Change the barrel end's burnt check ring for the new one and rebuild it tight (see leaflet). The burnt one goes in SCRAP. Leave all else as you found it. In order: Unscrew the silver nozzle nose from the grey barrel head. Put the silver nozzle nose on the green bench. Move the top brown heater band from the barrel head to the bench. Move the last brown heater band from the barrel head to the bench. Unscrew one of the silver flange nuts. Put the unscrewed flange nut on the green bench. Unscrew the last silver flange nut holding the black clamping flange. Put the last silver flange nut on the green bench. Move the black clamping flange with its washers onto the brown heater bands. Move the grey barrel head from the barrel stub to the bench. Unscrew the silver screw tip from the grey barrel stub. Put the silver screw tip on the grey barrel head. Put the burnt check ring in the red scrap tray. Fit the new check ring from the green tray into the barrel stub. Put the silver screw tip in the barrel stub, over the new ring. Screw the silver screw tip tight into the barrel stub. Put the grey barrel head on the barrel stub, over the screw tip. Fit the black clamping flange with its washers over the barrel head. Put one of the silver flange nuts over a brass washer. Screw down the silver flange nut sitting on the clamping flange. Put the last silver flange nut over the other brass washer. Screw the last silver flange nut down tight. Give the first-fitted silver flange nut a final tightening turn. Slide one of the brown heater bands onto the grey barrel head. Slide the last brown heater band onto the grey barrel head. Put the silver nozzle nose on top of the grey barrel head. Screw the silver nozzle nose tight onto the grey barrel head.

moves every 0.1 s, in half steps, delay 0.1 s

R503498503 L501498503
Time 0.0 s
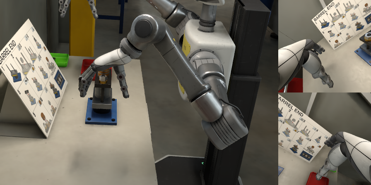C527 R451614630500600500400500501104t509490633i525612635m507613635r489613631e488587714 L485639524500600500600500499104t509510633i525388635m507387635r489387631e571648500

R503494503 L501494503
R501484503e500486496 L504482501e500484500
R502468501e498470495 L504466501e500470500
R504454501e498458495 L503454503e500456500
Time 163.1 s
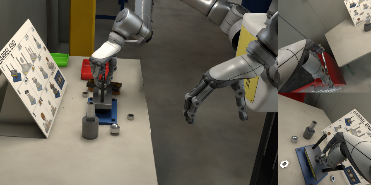C527 R479661583499600500424500435011t515531634i517569635m507549567r488547560e520583682 L549611449500600500599500514104t509510633i525388635m507387635r489387631e638619438

Ri499506500m500496505r500499505
Rt499497500m500498508r500499506
R504498501m500498508r501499506
R513498490t500501500m500501507r501499505
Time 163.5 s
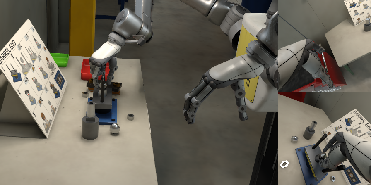C527 R479661583500600500424500435018t515526634i516575635m507546574r488546566e520583682 L549611449500600500599500514104t509510633i525388635m507387635r489387631e638619438

R523498479i500499500r501498504
R530498490i500499500r500498503
R525498512m499501502
R497498540
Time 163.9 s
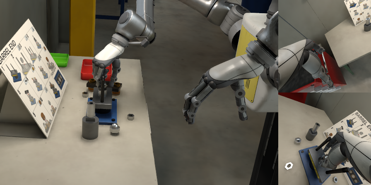C527 R483661580499600500424500435018t515527634i516575635m507547579r489543571e520583682 L549611449500600500599500514104t509510633i525388635m507387635r489387631e638619438

R464500553e514496531
R448500529e503494503
R452500490i500493499
R489498457i500497500
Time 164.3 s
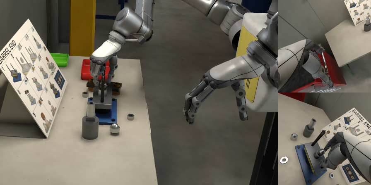C527 R476661586500600500425500434018t515527634i516576636m506547580r489543571e520582683 L549610449500600500599500514104t509510633i525388635m507387635r489387631e638619438

R533498444i500499500
R555496474
R550496515t501507499
R513500550e518498543
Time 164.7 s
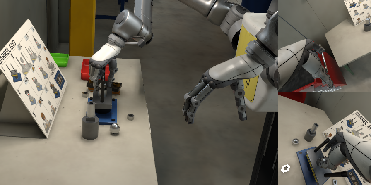C527 R482661579499600501424500434019t514526634i517575636m506547580r489543571e520583681 L549611449500600500599500514104t509510633i525388635m507387635r489387631e638619438

R473500558t500501500e518494537
R451500528
R453500488t500499500i499493499
R489498457
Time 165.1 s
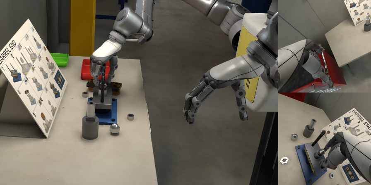C527 R477661586500600500425500434018t515527634i517576636m506547580r489543571e520582683 L549610449500600500599500514104t509510633i525388635m507387635r489387631e638619438

R532498446i500499500
R554496476
R550496515t501507499
R513500550e516496541
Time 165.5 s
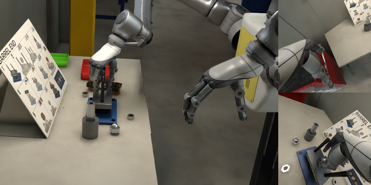C527 R482661579499600501424500435019t514525634i517575636m506547580r489543571e520583681 L549611449500600500599500514104t509510633i525388635m507387635r489387631e638619438

R473500558t500501500
R449500527
R451500487
R488498459
